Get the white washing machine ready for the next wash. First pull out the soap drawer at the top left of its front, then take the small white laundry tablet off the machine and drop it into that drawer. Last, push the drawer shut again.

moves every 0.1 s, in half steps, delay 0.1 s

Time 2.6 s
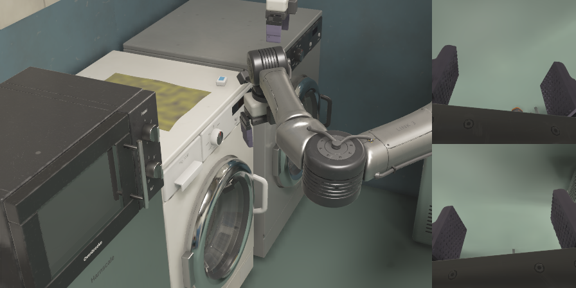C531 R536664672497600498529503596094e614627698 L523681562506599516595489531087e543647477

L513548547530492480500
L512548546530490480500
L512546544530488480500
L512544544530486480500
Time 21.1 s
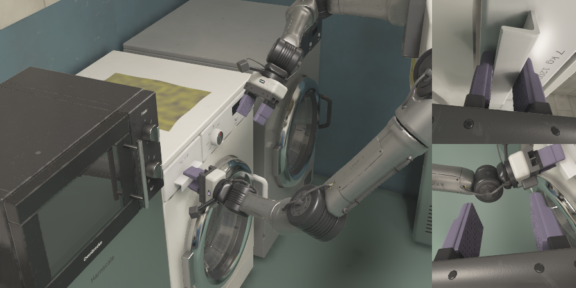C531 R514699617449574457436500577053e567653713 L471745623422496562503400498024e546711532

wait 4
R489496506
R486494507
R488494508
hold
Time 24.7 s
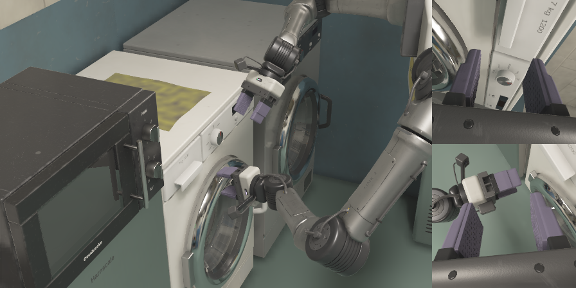C531 R512698618449574457436500577053e567652713 L496742611423521561481402509048e554713506

hold
hold
hold
hold
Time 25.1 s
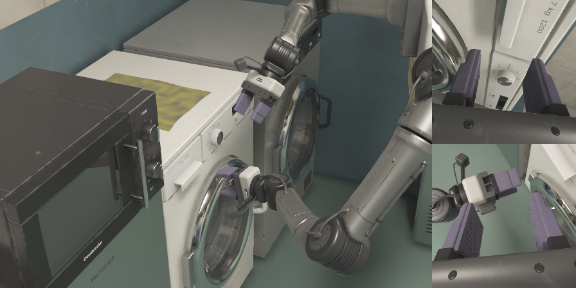C531 R512698618449574457436500577053e567652713 L496742611423521561481402509048e554713506

done
